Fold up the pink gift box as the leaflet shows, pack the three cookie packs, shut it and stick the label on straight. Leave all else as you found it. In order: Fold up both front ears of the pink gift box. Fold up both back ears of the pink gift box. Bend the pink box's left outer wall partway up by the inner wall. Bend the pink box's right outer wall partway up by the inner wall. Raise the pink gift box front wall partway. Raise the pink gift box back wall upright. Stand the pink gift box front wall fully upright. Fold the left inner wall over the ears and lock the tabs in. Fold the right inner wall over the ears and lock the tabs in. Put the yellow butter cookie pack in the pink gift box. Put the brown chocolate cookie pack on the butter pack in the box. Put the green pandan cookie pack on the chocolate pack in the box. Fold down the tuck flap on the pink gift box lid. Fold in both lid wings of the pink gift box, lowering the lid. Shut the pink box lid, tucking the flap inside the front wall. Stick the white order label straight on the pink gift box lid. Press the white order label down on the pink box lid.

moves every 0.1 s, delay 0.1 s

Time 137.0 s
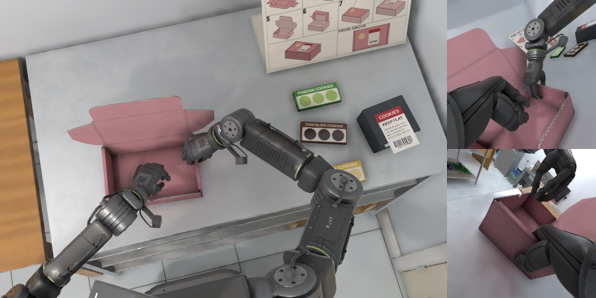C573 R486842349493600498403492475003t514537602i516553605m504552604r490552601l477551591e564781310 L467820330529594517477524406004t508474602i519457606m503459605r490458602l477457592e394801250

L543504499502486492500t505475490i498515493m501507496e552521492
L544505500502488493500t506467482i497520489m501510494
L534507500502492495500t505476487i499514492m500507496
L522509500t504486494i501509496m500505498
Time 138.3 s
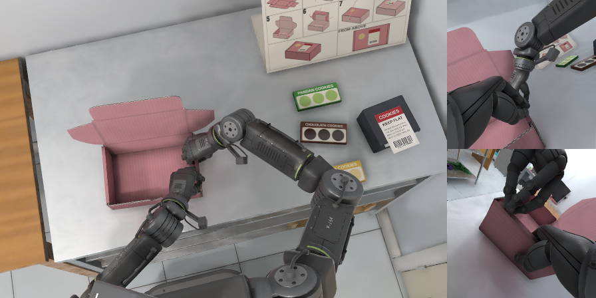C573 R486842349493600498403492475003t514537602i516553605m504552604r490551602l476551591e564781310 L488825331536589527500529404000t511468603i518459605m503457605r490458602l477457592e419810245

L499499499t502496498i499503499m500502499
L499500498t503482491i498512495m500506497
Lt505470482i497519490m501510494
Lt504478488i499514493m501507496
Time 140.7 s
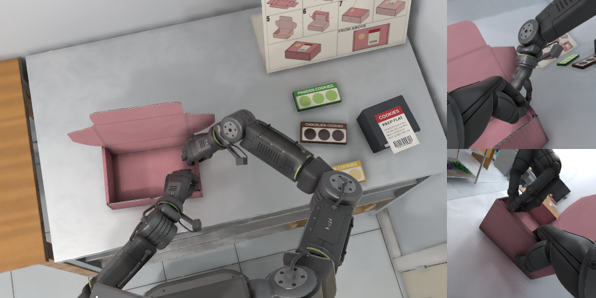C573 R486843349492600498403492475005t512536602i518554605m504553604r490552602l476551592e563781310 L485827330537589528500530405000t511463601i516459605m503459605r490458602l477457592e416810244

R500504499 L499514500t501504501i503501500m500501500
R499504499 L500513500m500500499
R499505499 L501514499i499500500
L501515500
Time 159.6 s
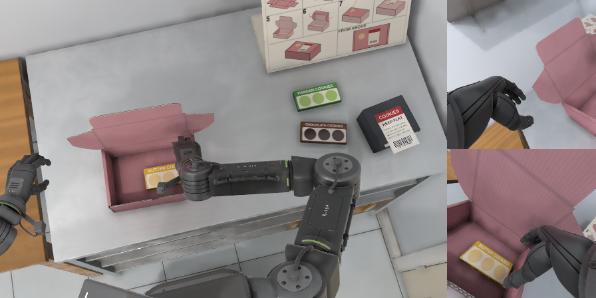C573 R477819341485599498482500598073t512496605i517582605m503582606r489583603l477581589e563764315 L400796328522589541498542409032t512483605i518439605m503438605r490438602l477436592e359753222

R557497506501500493500l500501500
R558497507501500493500l500501500
R558497506501500493500e537474482
R559497506501500493500
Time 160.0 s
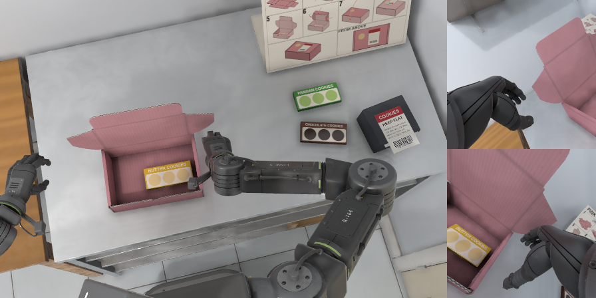C573 R496817344492600499482500598074t512496605i517582605m503583606r489583603l477582589e578757309 L400796328522589541498542409032t512483605i518439605m503438605r490438602l477436592e359753222

R559498507501501493500
R560501513501503495500
R562504519500505497500
R564507523500507499500
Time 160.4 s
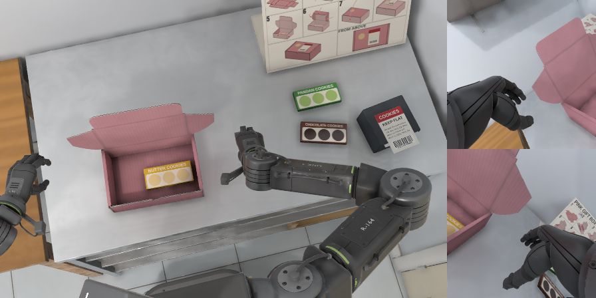C573 R517817347499600500483500599074t512496605i517582605m503583606r489583603l477582589e590748302 L400796328522589541498542409032t512483605i518439605m503438605r490438602l477436592e359753222

R565508525500508499500
R565508525500508500500
R565507525501508500500
R564507525501508500500
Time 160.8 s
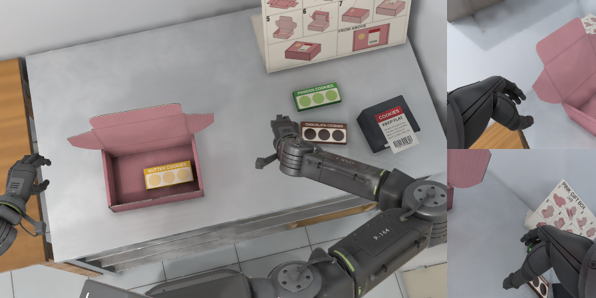C573 R540820356500600499491501600074t512496605i517582605m503583606r489583603l477582589e598742294 L400796328522589541498542409032t512483605i518439605m503438605r490438602l477436592e359753222

R564508525501509499500
R564508525500509499500
R561507523500508500500e501495500
R543504516
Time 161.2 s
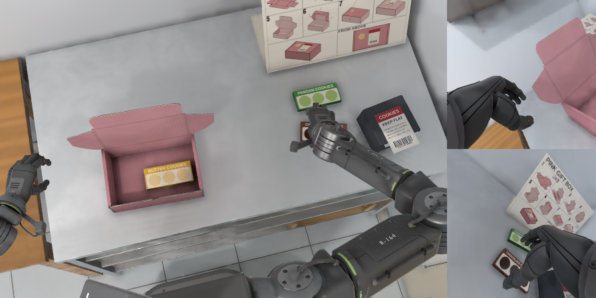C573 R562823365500600500502500600074t512496605i517582605m503583606r489583603l477582589e600739291 L400796328522589541498542409032t512483605i518439605m503438605r490438602l477436592e359753222

R522501508501503500500
R506499501501501499500
R500499499
hold
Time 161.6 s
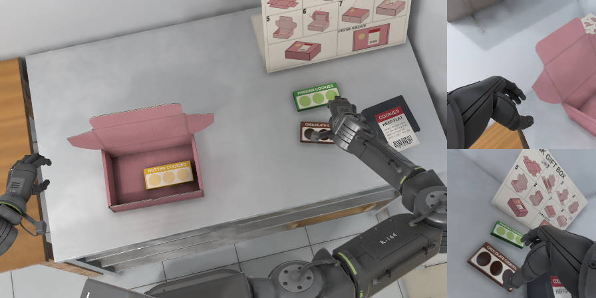C573 R573824370500600500506500600074t512496605i517582605m503583606r489583603l477582589e600738291 L400796328522589541498542409032t512483605i518439605m503438605r490438602l477436592e359753222

R499502499i500501500l500502499
R499514499
R499528499
R499538499
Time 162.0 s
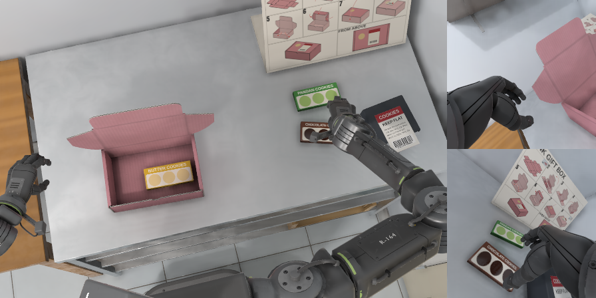C573 R573825370500600500506500600075t512496605i517583605m503583606r489583603l477583588e600739291 L400796328522589541498542409032t512483605i518439605m503438605r490438602l477436592e359753222

R499541499
R499534499
R500526499
R500519499
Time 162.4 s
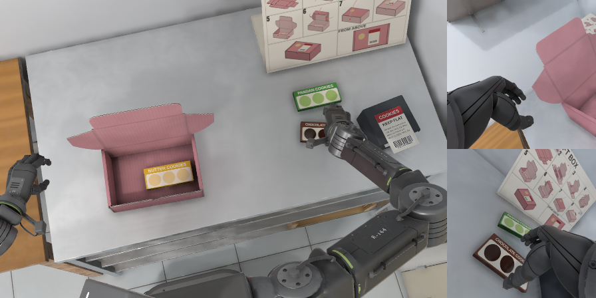C573 R572839370500600500506500600075t512496605i517584605m503583606r489583603l477583588e596746295 L400796328522589541498542409032t512483605i518439605m503438605r490438602l477436592e359753222

R500516498
R500511499
hold
hold
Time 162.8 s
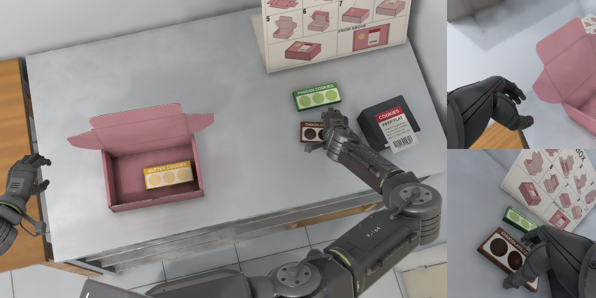C573 R573845370500600500506500600075t512496605i517584605m503583606r489583603l477583588e594750296 L400796328522589541498542409032t512483605i518439605m503438605r490438602l477436592e359753222

R500499499
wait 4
R499499499
hold
hold
hold
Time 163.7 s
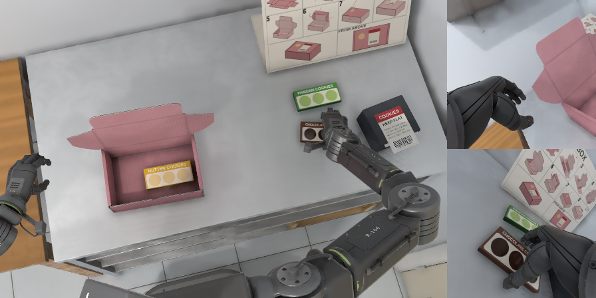C573 R572845370501600500506500600075t512496605i517584605m503583606r489583603l477583588e593751296 L400796328522589541498542409032t512483605i518439605m503438605r490438602l477436592e359753222

Rt500502500i500497500m500498500r500498500l500498501
Rt500504500i500495500m500496500r500496500l500496502
Rt500504500i500495500
Rt500504500i500495500m500496500r500496500l500496502
Rt500504500i500495500m500496500r500496500l500496502
Rt500504500i500495500m500495500r500496500l500496502
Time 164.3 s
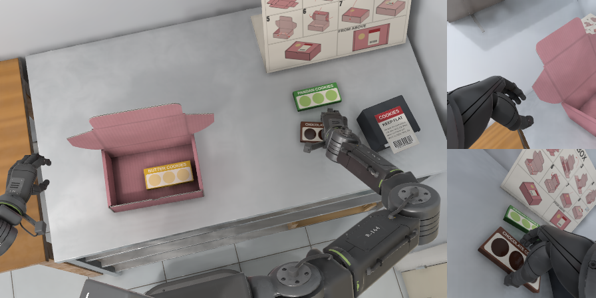C573 R572845370501600500506500600065t512500605i517578605m503579606r489579603l477579590e593751296 L400796328522589541498542409032t512483605i518439605m503438605r490438602l477436592e359753222

Rt500504500i500495500m500495500r500496500l500495501
Rt500504500i500495500m500495500r500496500l500495500
Rt500504500i500499500m500495500r500496500l500496500
Rt500499500i500501500m500495500r500496500l499496500
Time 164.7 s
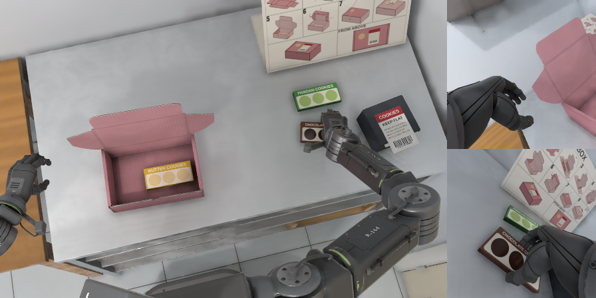C573 R572845370501600500506500600056t512504605i517572605m503573606r489574602l477572592e593751296 L400796328522589541498542409032t512483605i518439605m503438605r490438602l477436592e359753222

Rt500503500i500498500m500500499r500494500
Rt500509500i500495500m500499499
Rt501516500i500493500m500498500r500499500
Rm500497500
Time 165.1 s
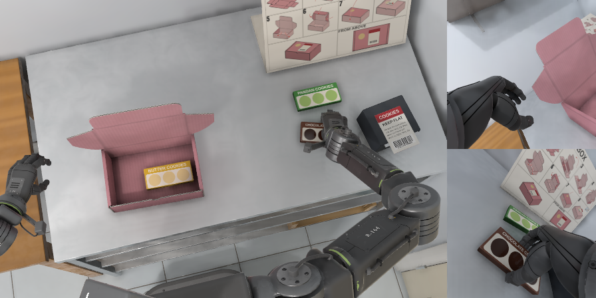C573 R572845370501600500506500600055t513504605i517571605m503572605r489570603l477569592e593751296 L400796328522589541498542409032t512483605i518439605m503438605r490438602l477436592e359753222

Rt500515499i500493499m500496499l500499500
Rt500513499i500492499m500495499
Rt499513499r501498499
Ri500492500
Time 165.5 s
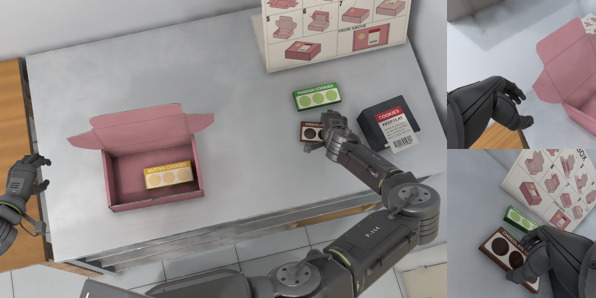C573 R572845370501600500506500600052t513506605i517571605m503571605r489571603l477568592e593751296 L400796328522589541498542409032t512483605i518439605m503438605r490438602l477436592e359753222

Rm500496500
hold
R500497499
R500485499
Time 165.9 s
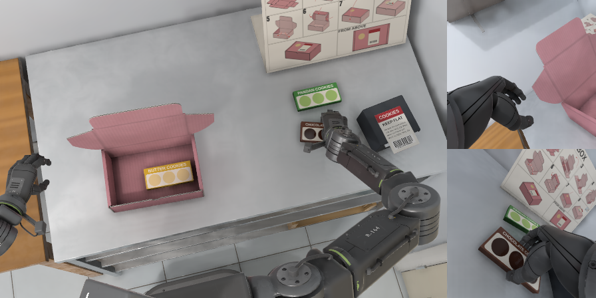C573 R572845370500600500506500600052t512506605i518571605m503571605r490571602l477568592e593751296 L400796328522589541498542409032t512483605i518439605m503438605r490438602l477436592e359753222

R498471498
R486463494500498500500
R473461488500496500500
R463462485500494500500
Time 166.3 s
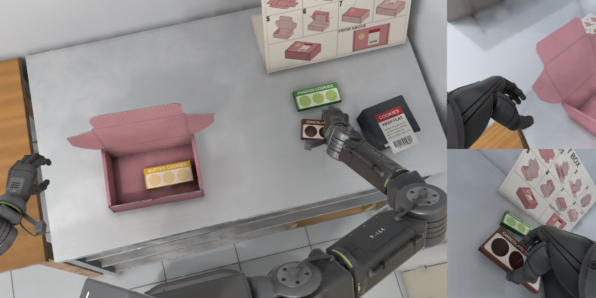C573 R571838369501600500506500600052t512506605i518571605m503571605r490571602l477568592e596746294 L400796328522589541498542409032t512483605i518439605m503438605r490438602l477436592e359753222

R459464484500494500500
R454471482499494501500e502490501
R449479479499494501500
R445484477499494501500
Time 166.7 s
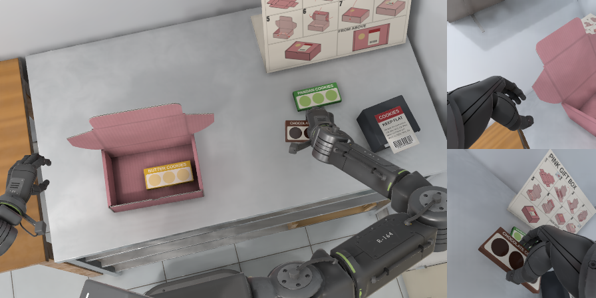C573 R557826364501600500499500600052t512506605i518571605m503571605r490571602l477568592e599741292 L400796328522589541498542409032t512483605i518439605m503438605r490438602l477436592e359753222

R443486476500494500500
R443486476500494500500
R444486476500494500500
R444486477500494501500e484513518
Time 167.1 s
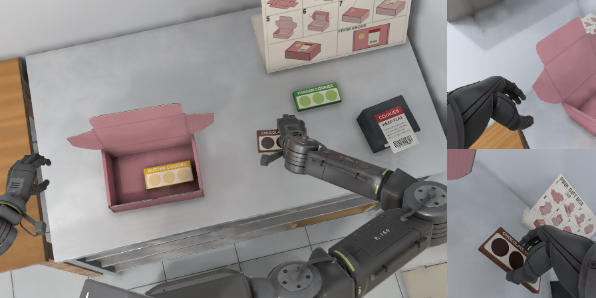C573 R538820356501600500492500600052t512506605i518571605m503571605r490571602l477568592e597743295 L400796328522589541498542409032t512483605i518439605m503438605r490438602l477436592e359753222

R444487477500495501500e481514521
R444491481499496503500
R445495486499497505500
R445499489499498507500
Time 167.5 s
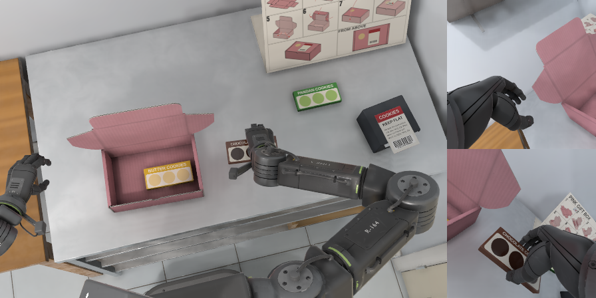C573 R518816348500600500486500599052t512506605i518571605m503571605r490571602l477568592e590748302 L400796328522589541498542409032t512483605i518439605m503438605r490438602l477436592e359753222

R445500490499498508500
R445499490499498508500e466520520
R445499490499498507500e464519520
R445499490499499507500e462519518
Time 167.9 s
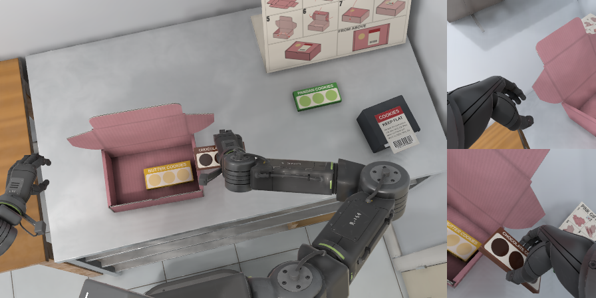C573 R498816345491600498484500599052t512506605i518571605m503571605r490571602l477568592e580756308 L400796328522589541498542409032t512483605i518439605m503438605r490438602l477436592e359753222

R446500491499499507500e462520515
R452503492t501513499m501496499r499498501e463518512
R459506493e464516510
R464508493
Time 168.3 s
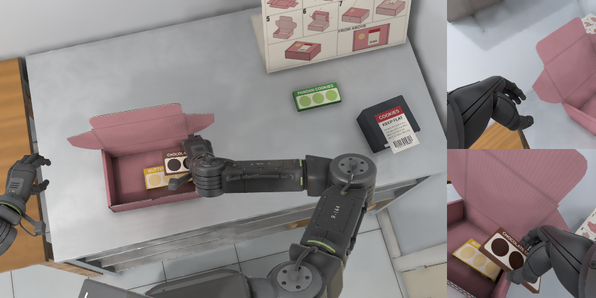C573 R479816342484599497482500598052t512506605i518571605m503571605r490571602l477568592e566763314 L400796328522589541498542409032t512483605i518439605m503438605r490438602l477436592e359753222

R467510494501500499500
R476514496501500495500
R486520497502500491500
R493524498502500488500
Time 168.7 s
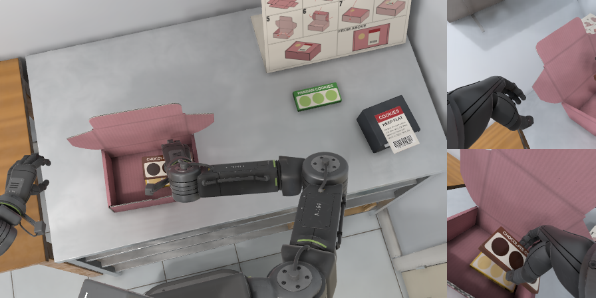C573 R467820340486599497482500598052t513506605i518571605m504571605r489571603l477568592e554768316 L400796328522589541498542409032t512483605i518439605m503438605r490438602l477436592e359753222

R496527498502500488500
R498534499e480510498
R500539499501499496500
R501534499
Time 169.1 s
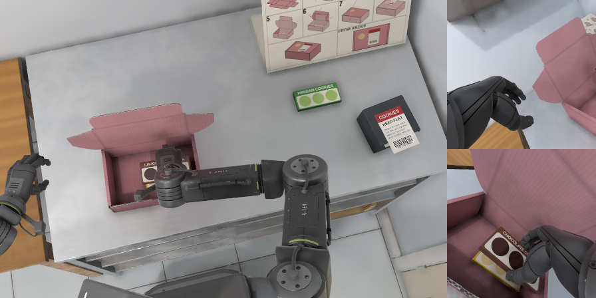C573 R465830339499600499482501598052t513506605i518571605m504571605r489571603l477568592e546771316 L400796328522589541498542409032t512483605i518439605m503438605r490438602l477436592e359753222

R502524499t499513499
R501513499
R501505499
hold
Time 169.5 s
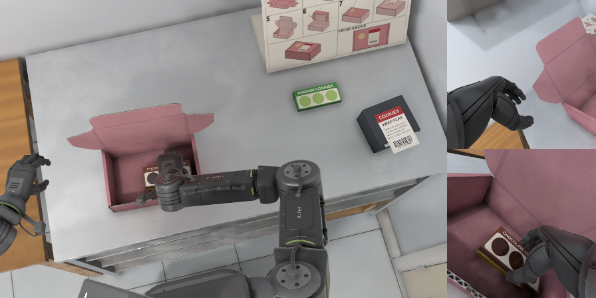C573 R465840339500600500481500598052t513506605i518571605m504571605r489571603l477568592e543775314 L400796328522589541498542409032t512483605i518439605m503438605r490438602l477436592e359753222

hold
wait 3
R502500500
hold
hold
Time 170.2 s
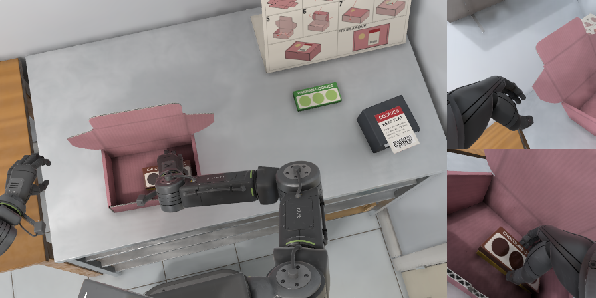C573 R466840339500600500481500598052t512506605i518571605m504571605r489571603l477568592e544775314 L400796328522589541498542409032t512483605i518439605m503438605r490438602l477436592e359753222

hold
R501499499500501500500t500510500i500495500m500497500r501499500
Rt500503500i500498500m500499500r500499500
Rt500499500i500501500m500501500r500501500l500501500
R501497500501500500500t500499500i500501500m500501500l500502500
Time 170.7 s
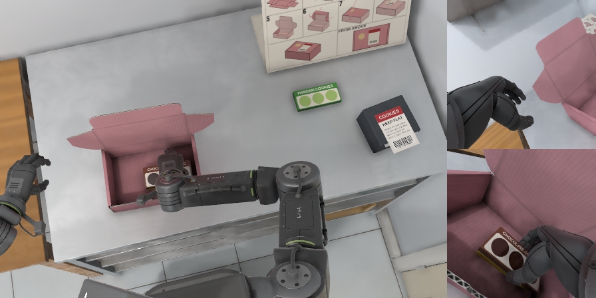C573 R466840339500600500482500598054t512505605i518571605m504571605r489571603l477568592e543775314 L400796328522589541498542409032t512483605i518439605m503438605r490438602l477436592e359753222

R501487500t500499500i500502500m500502500r500503500l500503500
R501475500500500501500t500498500i500502500m500503500r500503500l500503500
R501467499500500502500t500495500i500506500m500506500r500507500l500506500e507487509
R503464499500500503500t500494500i500508500m500507500r500507500l500509498
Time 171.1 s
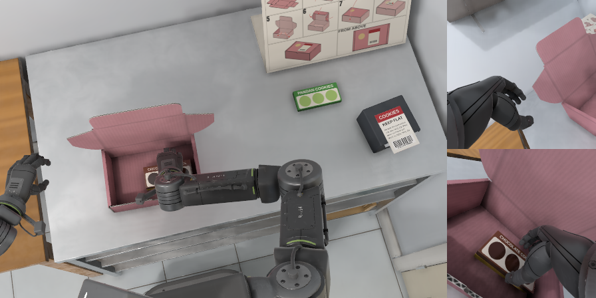C573 R466835340500600500482500598059t512503605i518573605m504574605r489574603l477571592e544774314 L400796328522589541498542409032t512483605i518439605m503438605r490438602l477436592e359753222

R512466501499500506500t500496500i500506500
R521469502498500509500r500503499l500505498
R528472503498500511500
R532474503498500511500t500498500i500502500m500503500r500503499l500505498
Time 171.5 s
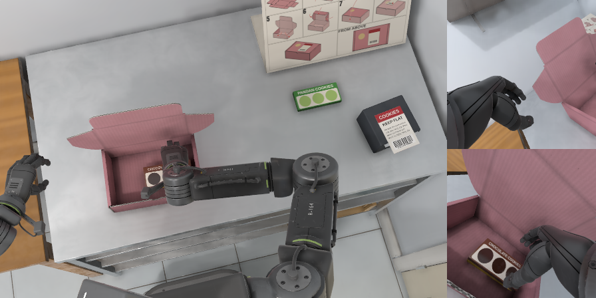C573 R470824340492600499482500598070t512498604i518580605m504580605r489581602l477579590e551769316 L400796328522589541498542409032t512483605i518439605m503438605r490438602l477436592e359753222

R541482504499500506500
R549489505500500500500t500499500e544478490
R556495506501500495500e542476488
R558497507501500493500e540475486
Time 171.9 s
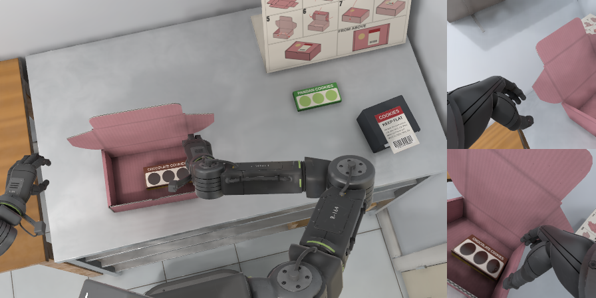C573 R484818342486599498482499598074t512496604i518582605m504583605r489583602l477583588e567763313 L400796328522589541498542409032t512483605i518439605m503438605r490438602l477436592e359753222

R559497507501500492500
R558497506501500493500
R558497506501500493500
R557498508501500493500
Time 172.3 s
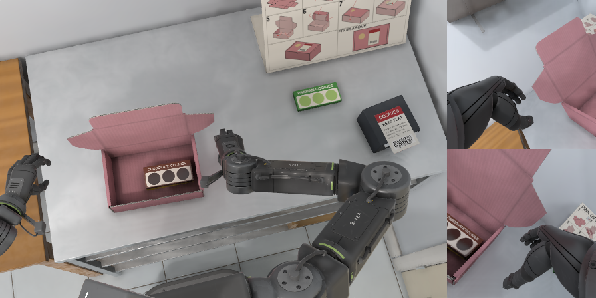C573 R504817345494600499482500598074t512496605i518582605m504583605r489583602l477583588e582755307 L400796328522589541498542409032t512483605i518439605m503438605r490438602l477436592e359753222

R553500518
R549503529
R546505537500499499500
R545505540
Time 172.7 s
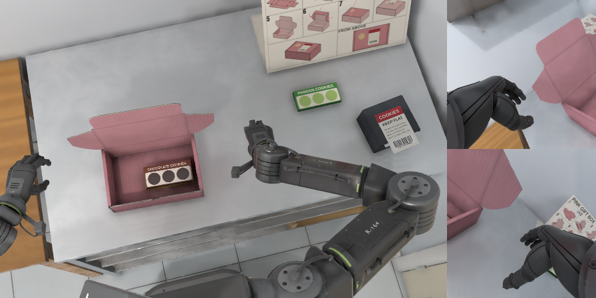C573 R523817352499600500482500598074t512496605i518582605m504583605r489583602l477583588e592747300 L400796328522589541498542409032t512483605i518439605m503438605r490438602l477436592e359753222

R545505540e506487498
R544505540501499500500
R544504540
R544504540501499500500
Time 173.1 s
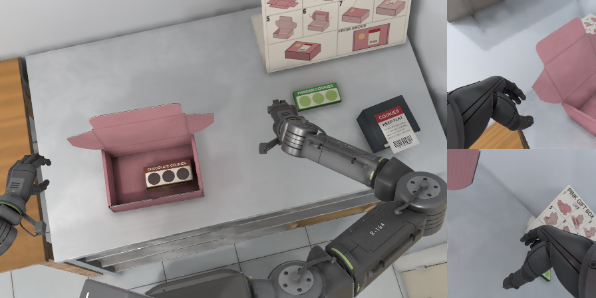C573 R538820367500600500480500598074t512496605i518582605m504583605r489583602l477583588e594743299 L400796328522589541498542409032t512483605i518439605m503438605r490438602l477436592e359753222

R544505540
R544505540500499499500
R544505540
R544505540501499499500
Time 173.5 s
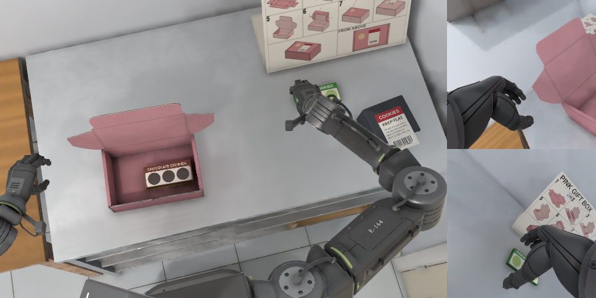C573 R553822381500600499479501598074t512496605i518582605m504583605r489583602l477583588e593742301 L400796328522589541498542409032t512483605i518439605m503438605r490438602l477436592e359753222

R544505540501499500500
R542504538501498500500
R529502526
R514501512
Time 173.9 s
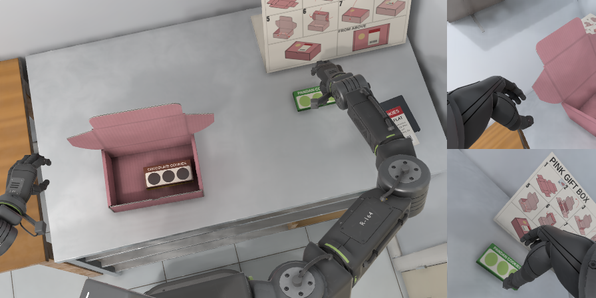C573 R568824395499600499477500597074t512496605i518582605m504583605r489583602l477583588e587744307 L400796328522589541498542409032t512483605i518439605m503438605r490438602l477436592e359753222

hold
R501500499
hold
hold
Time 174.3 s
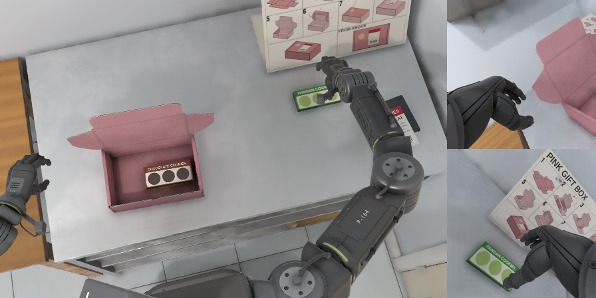C573 R570824397500600500477500597074t512496605i518582605m504583605r489583602l477583588e585746309 L400796328522589541498542409032t512483605i518439605m503438605r490438602l477436592e359753222

R498514498i500501500
R498529497
R497540497t500499500
R498541497
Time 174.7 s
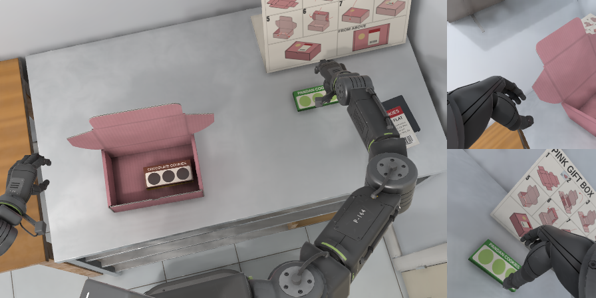C573 R570830397500600500477500597075t512496605i518583605m504583605r489583602l477583588e583749310 L400796328522589541498542409032t512483605i518439605m503438605r490438602l477436592e359753222

R498534497
R499526497501501499500
R500520499
R500517499
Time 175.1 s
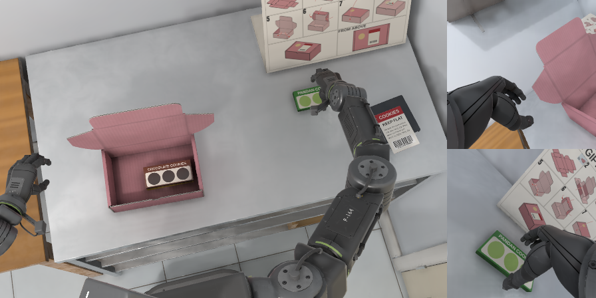C573 R569842397500600500477500597076t512495604i518583605m504583605r489583602l477583588e575758311 L400796328522589541498542409032t512483605i518439605m503438605r490438602l477436592e359753222

R500511499500500500500
hold
hold
hold
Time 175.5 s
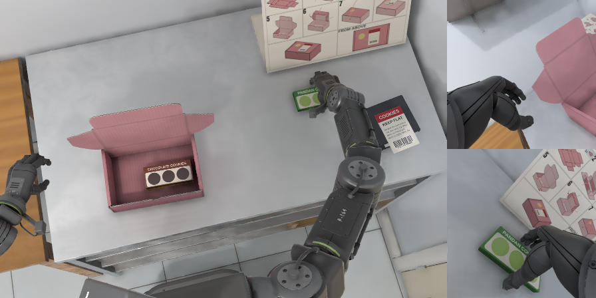C573 R569845397500600500477500597076t512495604i518583605m504583605r489583602l477583588e571762312 L400796328522589541498542409032t512483605i518439605m503438605r490438602l477436592e359753222

hold
hold
hold
R499499498
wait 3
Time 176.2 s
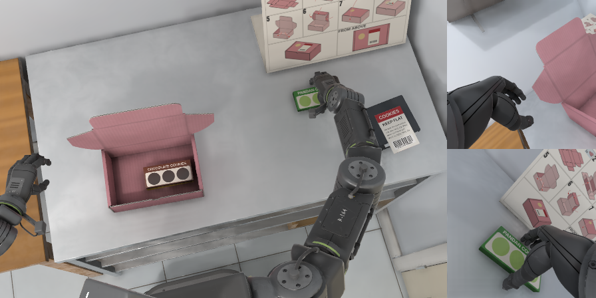C573 R569846396500600500477500597076t512495604i518583605m504583605r489583602l477583588e571762312 L400796328522589541498542409032t512483605i518439605m503438605r490438602l477436592e359753222

Rt500503500i500498500m500497500r500496500l500498501
Rt500505500i500495500m500495500r500494500l500496502
Rr500494500
Rt500504500i500496500m500495500r500494500l500496502
Rt500504500i500496500m500495500r500494500l500496502
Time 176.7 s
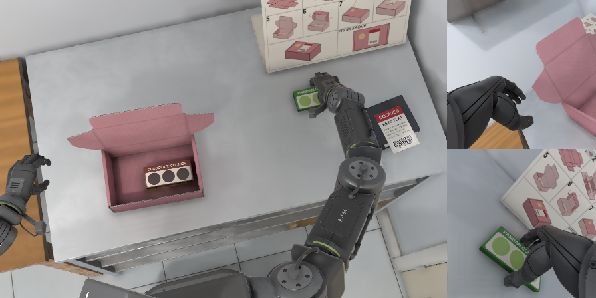C573 R569846396500600500477500597067t512499605i518579606m504579605r489578602l477580590e571762312 L400796328522589541498542409032t512483605i518439605m503438605r490438602l477436592e359753222

Rt500505500i500496500m500495500r500494500l500496502
Ri500496500m500495500r500494500l500495501
Rt500504500i500496500m500495500r500494500l500495500
Rt500499500i500496500m500495500r500500501l500496500
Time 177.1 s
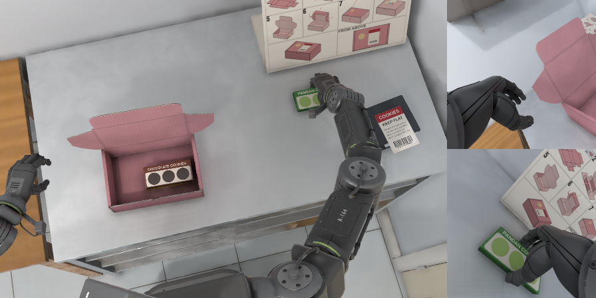C573 R569846396500600500477500597058t513504605i518574605m504573605r489572602l477574592e571762312 L400796328522589541498542409032t512483605i518439605m503438605r490438602l477436592e359753222

Ri500496500m499500500l500496500
Ri500496500l500495500
Ri500495500m500501500l500495500
Rt500506500i500499500m500498500l500499500
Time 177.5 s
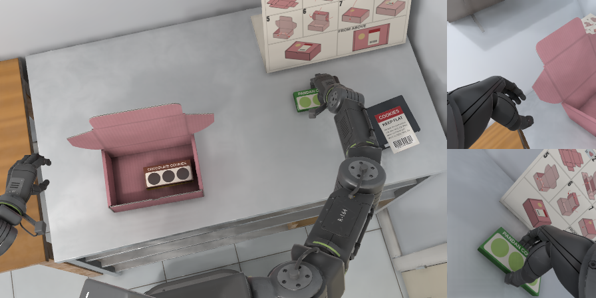C573 R569846396500600500477500597057t513502604i518571605m503571605r489572603l477568592e571762312 L400796328522589541498542409032t512483605i518439605m503438605r490438602l477436592e359753222

Rt500512501i500497500m500496500r501499499
Rt501516500i500495500m500495500r501498499
Ri500493499m500496499
Ri499492499m500495499r500498500
